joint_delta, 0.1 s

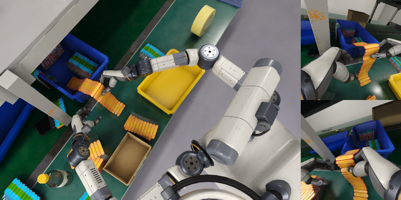R joints 89 -3 -90 65 -106 28 -97, 514 266 961, -17 79 -58, 98 22 1, 0, tips 14 40 124, 21 52 126, 5 54 125, -13 47 121, -27 49 109. L joints 91 96 -93 98 125 -38 19, 460 350 937, 23 -71 -67, -95 -31 0, 42, tips 15 -18 124, 21 -75 125, 4 -75 125, -12 -76 122, -27 -78 109. Torso joints 467. Camera 101 311 1796, 28 -21 -94, -61 -79 -1

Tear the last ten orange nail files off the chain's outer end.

R518507501506554503465500t504529486i499480491m500491496r500500500l499500500 L499500499500501502498501t500500500i500500500m500500500r500500500l500500500 T501
